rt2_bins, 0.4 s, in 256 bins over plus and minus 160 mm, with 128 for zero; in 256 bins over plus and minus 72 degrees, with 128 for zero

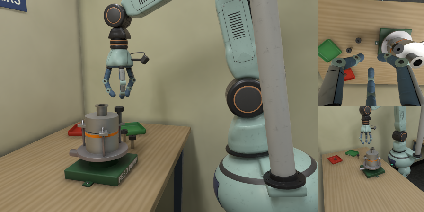R 373 18 225, -1 1 -100, 47 88 0, 37, tips 0 -27 147, 23 13 147, -23 14 147. Base. Camera 26 799 356, 25 -95 -20, -97 -26 0

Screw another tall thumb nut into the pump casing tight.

0 139 97 127 128 128 206 188 128 128 128 128 128 128 128 128 128 128 128 128
